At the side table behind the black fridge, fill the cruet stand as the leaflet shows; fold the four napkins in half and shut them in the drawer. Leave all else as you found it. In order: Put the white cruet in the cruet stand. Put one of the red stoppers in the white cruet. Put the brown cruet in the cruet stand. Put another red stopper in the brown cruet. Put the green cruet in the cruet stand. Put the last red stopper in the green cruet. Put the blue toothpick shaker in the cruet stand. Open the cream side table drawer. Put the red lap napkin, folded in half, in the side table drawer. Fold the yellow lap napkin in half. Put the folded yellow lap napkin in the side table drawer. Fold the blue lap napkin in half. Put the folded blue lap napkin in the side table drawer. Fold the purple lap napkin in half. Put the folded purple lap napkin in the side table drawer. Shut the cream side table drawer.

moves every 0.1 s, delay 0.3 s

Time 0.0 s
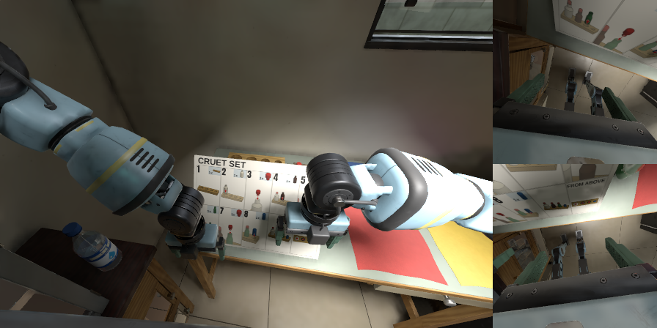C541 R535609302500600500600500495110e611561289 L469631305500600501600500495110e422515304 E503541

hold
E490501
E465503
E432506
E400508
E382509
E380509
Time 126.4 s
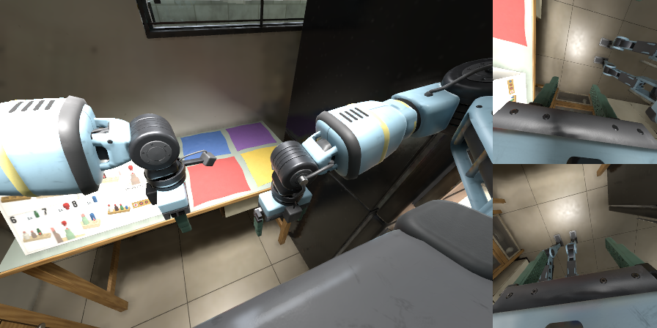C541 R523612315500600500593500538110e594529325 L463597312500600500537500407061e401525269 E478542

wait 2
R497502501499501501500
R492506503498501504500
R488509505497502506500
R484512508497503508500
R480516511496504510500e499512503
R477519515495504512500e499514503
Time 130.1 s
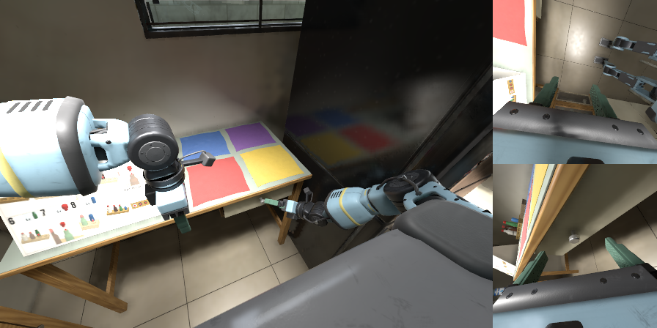C541 R531673375429546553565571527110e598582316 L463596312500600500538500407061e401525269 E478542

R488507509
R486509509500501500482
R486509510
R486509510500500500495
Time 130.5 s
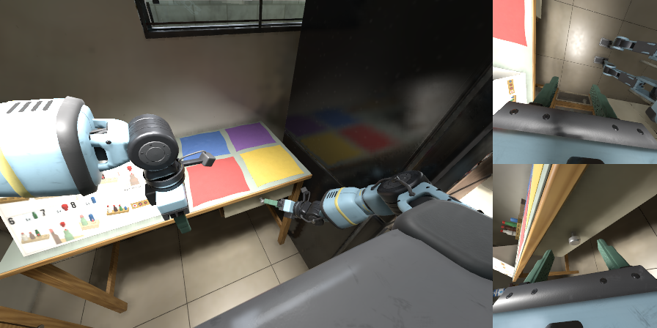C541 R528675378429546553565571527070e593585317 L463596312500600500538500407061e401525269 E478542

R488508509
R491506507500500500497
R493504505
R495503504
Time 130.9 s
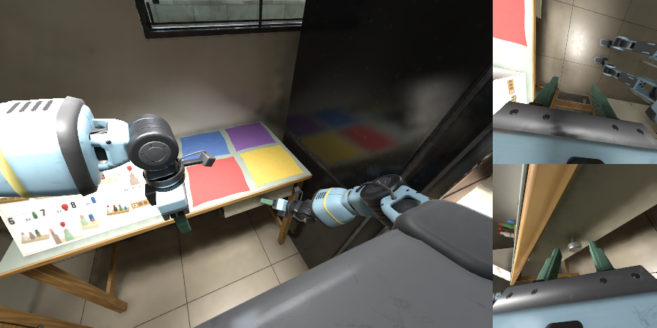C541 R521679382429545553565571527053e584589318 L463596312500600500538500407061e401525269 E478542

hold
hold
hold
R500500500500500500460
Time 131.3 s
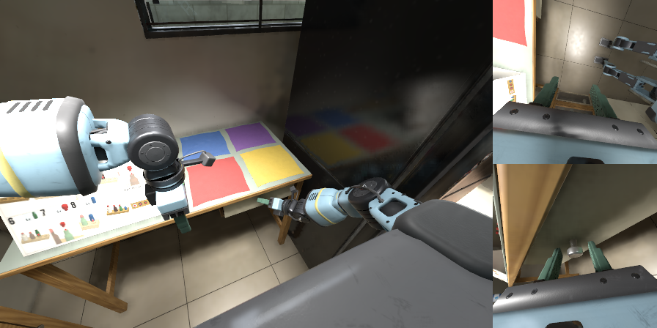C541 R519681384429545553565571527050e580591318 L463596312500600500538500407061e401525269 E478542

R500500500500500500460
R500500500500500500460
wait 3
R500500500500500500464
hold
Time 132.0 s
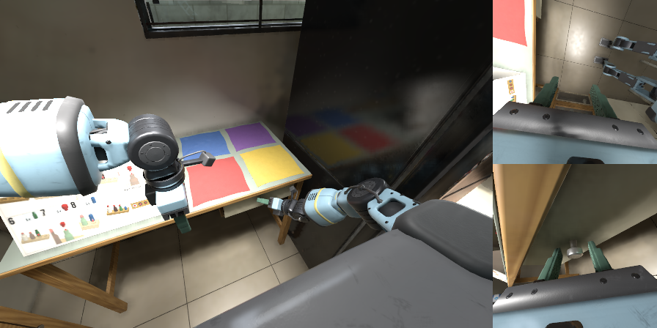C541 R519681384429545553565571527036e580591318 L463596312500600500538500407061e401525269 E478542

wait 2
R501500499
R501500497
R503500494
R505500489
R507500483
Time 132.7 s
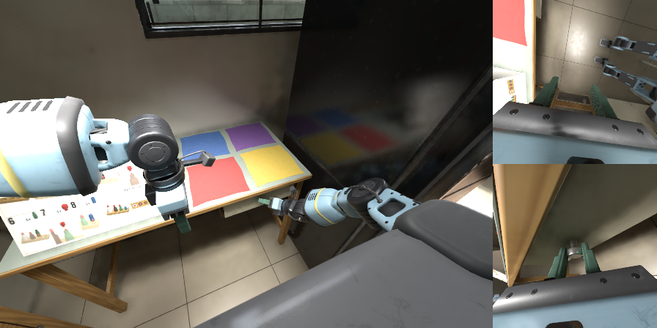C541 R519681384429545554565571527027e581591318 L463597312500600500538500407061e401525269 E478542

R508500479
R509500478
R509500477
R509500477
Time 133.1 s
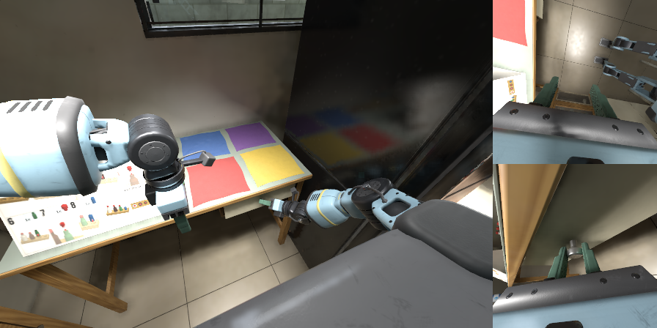C541 R520680380429545554566571527027e586590317 L463597312500600500538500407061e402525269 E478542

R509500477
R509500477
R510501476
R510501476
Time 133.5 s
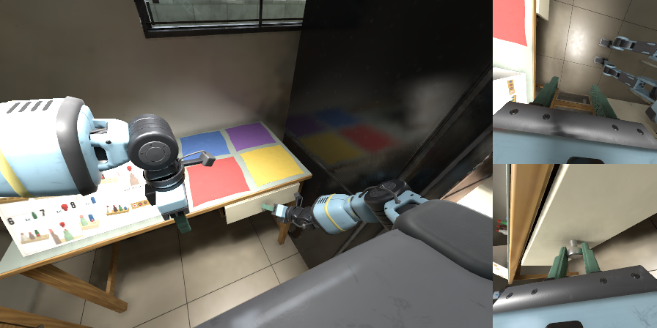C541 R523680374429545555566570527027e592590314 L463597312500600500538500407061e401525269 E478542

R510501476
R510501476
R509501477
R509501477
